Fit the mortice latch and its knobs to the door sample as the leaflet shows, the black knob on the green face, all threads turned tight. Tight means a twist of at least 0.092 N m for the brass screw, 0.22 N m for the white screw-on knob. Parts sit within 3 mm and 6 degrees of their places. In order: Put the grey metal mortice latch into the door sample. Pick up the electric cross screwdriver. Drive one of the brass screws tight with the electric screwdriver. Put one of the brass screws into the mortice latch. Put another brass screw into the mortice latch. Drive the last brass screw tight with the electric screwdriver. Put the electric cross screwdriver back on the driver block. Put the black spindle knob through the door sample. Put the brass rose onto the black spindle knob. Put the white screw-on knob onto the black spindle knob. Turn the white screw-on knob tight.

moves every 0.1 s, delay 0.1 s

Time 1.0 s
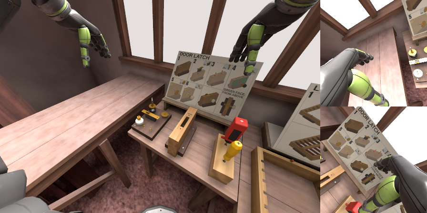C540 R561526328501600499522500598096t515488623i521606624m504606625r487607622l472604602e608514261 L446528351500600500478500402096t515512623i521394624m504394625r487393622l472396602e393528290 E512539

R501479499e500481501 L500479499e500481500
R500479498e500480500 L500479499e500480500
R500481498e501481500 L501480498e500481500
R501480498e501481500 L501480498e500481500
R501479499e500480500 L501479499e500480500
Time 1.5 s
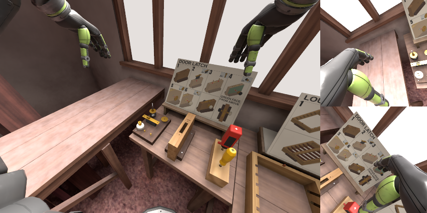C540 R561526328501600500522500598096t515488623i521606624m504606625r487607622l472604602e608513261 L445528350500600500478500402096t515512623i521394624m504394625r487393622l472396602e392528290 E512539

R501481499e501480500 L501480499e499480500
R500486499e503483500 L501485498e498483499
R501492498e502490500 L500492498e498491499
hold
hold
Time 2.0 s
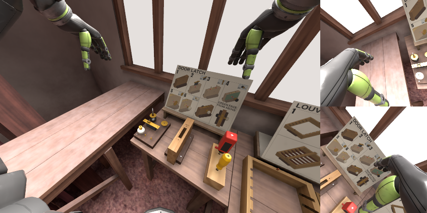C540 R561528328501600500522500598096t515488623i521606624m504606625r487607622l472604602e609514261 L445531350500600500478500402096t515512623i521394624m504394625r487393622l472396602e392529290 E512539

hold
R500498499
L501498499
B501504496
B503513485
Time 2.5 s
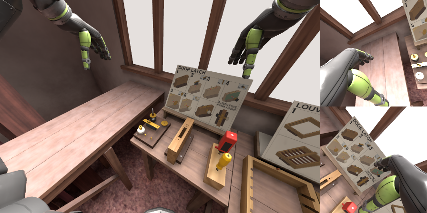C540 R561528329501600500522500598096t515488623i521606624m504606625r487607622l472604602e609514261 L445530350500600500478500402096t515512623i521394624m504394625r487393622l472396602e392529290 E512539

B505524470
B508535456
B511544446
B513550440
B513551438
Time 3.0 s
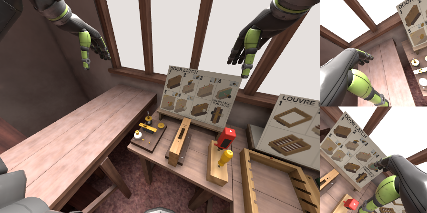C540 R560528329501600500522500598096t515488623i521606624m504606625r487607622l472604602e609514263 L445530351500600500478500402096t515512623i521394624m504394625r487393622l472396602e392529287 E512539

B512550438
B511546443
B510539451
B507529464
B504518477
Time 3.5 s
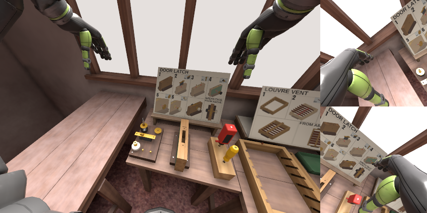C540 R561527328501600499522500598096t515488623i521606624m504606625r487607622l472604602e611514261 L446530350500600499478499402096t515512623i521394624m504394625r487393622l472396602e394528287 E512539

hold
hold
hold
hold
hold
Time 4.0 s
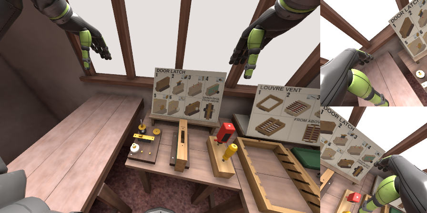C540 R561528328500600500522500598096t515488623i521606624m504606625r487607622l472604602e608514261 L446530350500600500478500402096t515512623i521394624m504394625r487393622l472396602e391528290 E512539

hold
hold
hold
hold
hold
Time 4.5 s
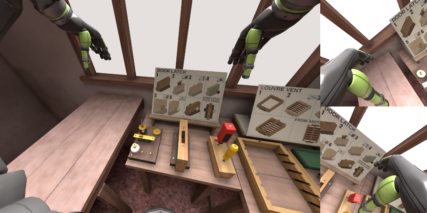C540 R561528328501600499522500598096t515488623i521606624m504606625r487607622l472604602e609514261 L445530350500600499478500402096t515512623i521394624m504394625r487393622l472396602e392529290 E512539

E497501
L500499499 E482506
E462514
E450518
E458515
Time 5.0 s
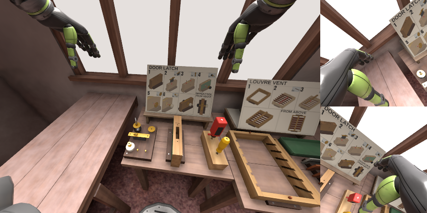C542 R551527334501600500513500599096t515488623i521606624m504606625r487607622l472604602e605513271 L434529345500600500487500401096t515512623i521394624m504394625r487393622l472396602e386528279 E507541

hold
hold
hold
hold
hold
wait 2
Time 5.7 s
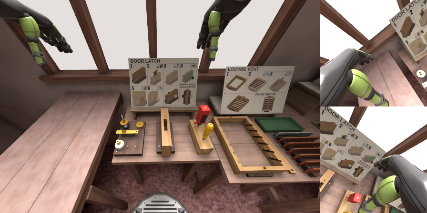C544 R538526339501600500501500600096t515488623i521606624m504606625r487607622l472604602e599512283 L421528337500600500499500400096t515512623i521394624m504394625r487393622l472396602e381527266 E500543

hold
Li501500500r500513502l500503502
Li502500500m501500500r500546492l502524507
Lm502500500r502562468l506556494
Li502500500r503551450l507562465
Lr502523453l505539452
Lr501505474l501511465
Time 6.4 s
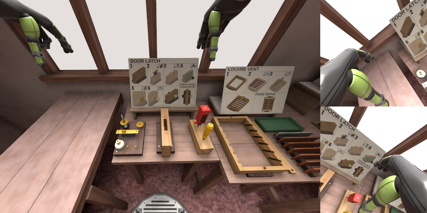C544 R538526339501600500501500600096t515488623i521606624m504606625r487607622l472604602e599512283 L421528337500600500499500400096t515512623i523395624m506394625r489456593l477450598e381527266 E500543

Lr500500491l500498486
Rt500502501i500498501m500498500r500498500l500498501 L501499499t500498501i500503501m500502500r500499497l500499495
R503506499t500512501i500488501m500488500r500488500l500491505 L504505498t500488501i500515501m500512500l501500497
R507515499500499500500t500511501l500492504 L508514498
R512527500t500513500i500488500m500488500r500489500l500493503 L514524497t500486501i500511500m500512500
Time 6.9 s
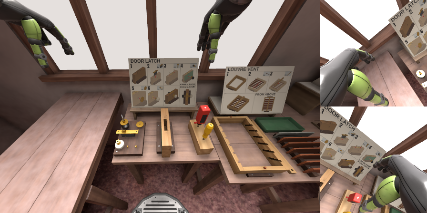C544 R539528339501600500500500600089t515495624i521598626m504600625r488600622l472600605e600513283 L422531337500600500499500400088t515505624i524404626m506401625r490460566l479461560e381527266 E500543

R517538501500498500500t500511500i500489500m500488500r500488500l501489503 L519534497t500488500i500510500m500512500
R519544501500498501500t500507501i500497500m500498500r500493500l500496502 L522540496t500487500i500511500m500512500
R520547500500498501500t500504500i500499500m500499500r500498500l500497501e525526491 L523543496500499500500t500488500i500511500m500512500
R519547500500498500500t500507500i500498500m500499500r500497500l499500499 L524543495t500489500i500511500m500512500
R519547500500497500500t501522498i500488500m500492500 L523543495t500490500i500505500m500511500
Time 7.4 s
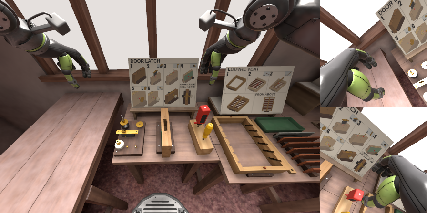C544 R547548340500600500498500600067t515507625i521588626m504590625r488588622l473587610e611525281 L431549335500600499500499400055t515488624i524420626m506417625r490459566l479461560e378534266 E500543

R518546500t500499500i500499500m500499500r500499500l499502499 L522543496t500497500i500506500m500505500e501508505
R516545501500498501500t500496500i500499500m500497500r500499500l499503499 L523543496t500498500m501504500e502508507
R511542500i500503500 L523543496m500501500e504507510
R506539499 L523544496t500492499i500505499m500505499r500500498l500500499e505509513
R502531499 L522543496t500499500i500501500m500501500r500501500l501500500
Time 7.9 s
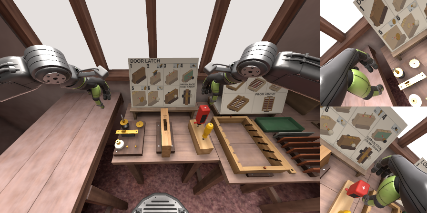C544 R555574342500600500493500600059t515511625i521584626m504585625r488586622l473584611e621539275 L443574334500600499500499400038t515481625i524428626m506427625r490459566l479461560e378539269 E500543

R501522499t500499500 L522543496500499500500t500499500i500499500l501500500
R500512499 L520544496i500498500r500500501l500500501
R500504499 L518543496m500499500
L514541496
L509538497e507513511
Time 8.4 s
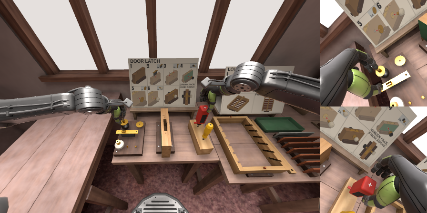C544 R556585342500600500494500600060t515509625i521584626m504585625r488585622l473584611e622544274 L455602332499600499501499400035t515478624i524428625m506428625r490460566l479461560e383547278 E500543

L504536498
L501535499
L499529499
L499520499
L500511499
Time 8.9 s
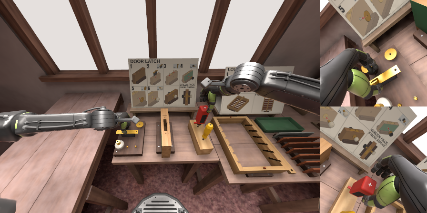C544 R556586342500600500494500600060t515509625i521584626m504585625r488585622l473584611e622544274 L457621332499600499501499400035t515478624i524428625m506428625r490460566l478461560e385556282 E500543

L500505499
hold
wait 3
R499498498
L499497498
hold
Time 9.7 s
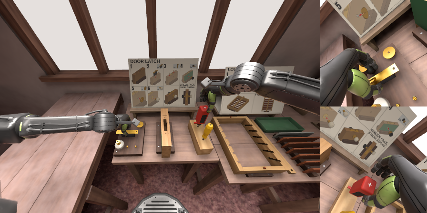C544 R556585341500600500494500600060t515509625i521584626m504585625r488585622l473584611e622544274 L457623332499600499501499400035t515478624i524428625m506428625r490460566l478461560e385558282 E500543

hold
hold
R500505501500499500500 L497505502
R501512503 L495510504500500501500
R501519502 L494514503
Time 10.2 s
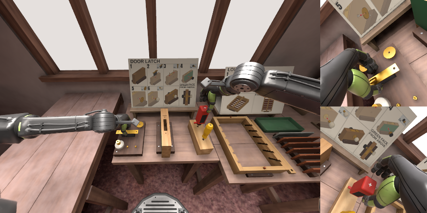C544 R556586342500600500493500600060t515509625i521584626m504585625r488585622l473584611e622544274 L456624332499600499501499400035t515478624i524428625m506428625r490460566l478461560e385558282 E500543

R500523500 L496516502
R500525498 L498515501501499500500e502506502
R500524498e500506501 L499512499t500495500i500504500m500505500e502503503
R500519498 L499506499
R500512499 L500501499t500495500i500504500m500505500
